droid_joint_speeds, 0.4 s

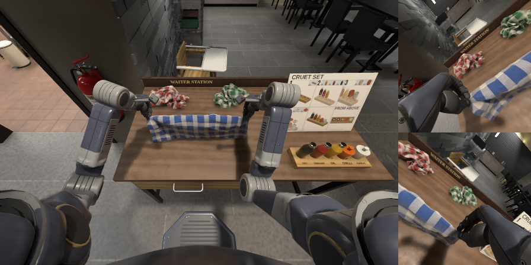R joints -7 33 12 104 -3 -100 -7, 531 -211 982, -1 0 -100, 100 0 -1, 0, tips 16 38 125, 26 49 125, 6 47 125, -10 43 56, -22 42 51. L joints 42 44 -49 103 26 -93 20, 535 226 981, 0 0 -100, -100 1 0, 0, tips 15 -40 125, 22 -53 123, 6 -51 125, -10 -43 56, -22 -42 51. Torso joints 600. Base. Head 0 54. Camera 107 1 1451, 58 0 -81, 0 -100 0

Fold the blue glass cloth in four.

[-0.03, -0.28, 0.02, 0.25, 0.03, 0.06, 0.04, 1.00, 0.000, 0.000, 0.000, 0.000, 0.000, 0.000, 0.000, 0.000, 0.000, 0.000, 0.000, 0.000, 0.000, 0.000, 0.000, 0.21, -0.23, -0.16, 0.24, -0.09, 0.00, -0.03, 1.00, 0.000, 0.000, 0.000, 0.000, 0.000, 0.000, 0.000, 0.000, 0.000, 0.000, 0.000, 0.000, 0.000, 0.000, 0.000, 0.001, 0.000, 0.000, 0.000, 0.00, 0.00]
